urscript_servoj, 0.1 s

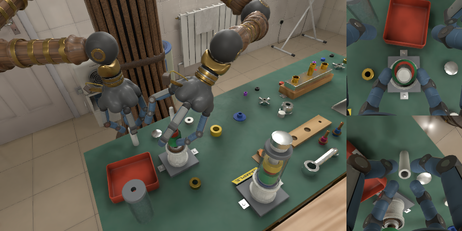R joints 43 74 -99 114 72 -87 -28, 591 -118 102, 0 2 -100, -18 98 2, 35, tips 0 -28 179, 28 0 179, 1 27 179, -27 0 178. L joints 42 58 -81 97 80 -65 101, 723 -9 152, 11 -66 -74, -61 -64 47, 90, tips 0 69 179, 70 0 179, 2 -41 180, -41 1 180. Torso joints 405. Base. Camera 1146 -83 601, -73 16 -67, 30 95 -10
servoj([0.7511, 1.2926, -1.7312, 1.9823, 1.2526, -1.5219, -0.4930]) # right
rq_move(209) # right
set_thumb([0.000, -0.028, 0.179]) # right
set_index([0.028, 0.000, 0.179]) # right
set_middle([0.001, 0.027, 0.179]) # right
set_ring([-0.027, 0.000, 0.178]) # right
servoj([0.7283, 1.0051, -1.4177, 1.6871, 1.4039, -1.1351, 1.7644]) # left
rq_move(137) # left
set_thumb([0.000, 0.069, 0.179]) # left
set_index([0.070, 0.000, 0.179]) # left
set_middle([0.002, -0.041, 0.180]) # left
set_ring([-0.041, 0.001, 0.180]) # left
set_torso([0.405])
set_base([0.000, 0.000, 0.0000])

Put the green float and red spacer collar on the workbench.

servoj([0.8230, 1.2702, -1.6738, 1.9881, 1.2922, -1.4707, -0.5215]) # right
rq_move(208) # right
set_index([0.027, 0.000, 0.178]) # right
set_middle([0.001, 0.027, 0.178]) # right
servoj([0.7232, 1.0535, -1.3940, 1.7166, 1.4350, -1.1554, 1.8066]) # left
rq_move(157) # left
set_index([0.069, 0.000, 0.179]) # left
set_middle([-0.001, -0.035, 0.178]) # left
set_ring([-0.036, -0.003, 0.178]) # left
set_base([0.000, 0.000, -0.0003])
